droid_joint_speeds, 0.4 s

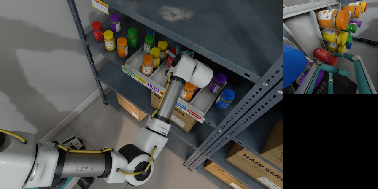R joints 42 37 -20 85 77 -65 -23, 775 -231 881, 52 64 -56, 54 26 80, 65, tips 0 54 154, 17 9 200, -39 22 200. Torso joints 316. Base. Camera 183 -520 1573, 40 33 -85, 63 -77 0

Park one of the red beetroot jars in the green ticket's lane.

[0.02, 0.01, 0.00, 0.04, 0.00, -0.03, 0.05, 0.71, 0.000, 0.000, 0.000, 0.000, 0.000, 0.000, 0.000, 0.000, 0.000, 0.000, 0.000, 0.000, 0.000]
